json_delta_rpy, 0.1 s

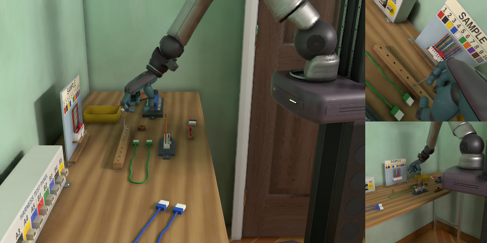R 540 -196 112, 2 1 -100, 100 9 2, 13, tips 17 27 106, 17 67 107, 6 43 74, -10 41 64, -22 39 59. Base. Camera 689 1033 548, -22 -91 -35, -97 23 1

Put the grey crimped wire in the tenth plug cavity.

{"arm": {"position": {"x": 9.6, "y": 0.6, "z": -14.0}}}
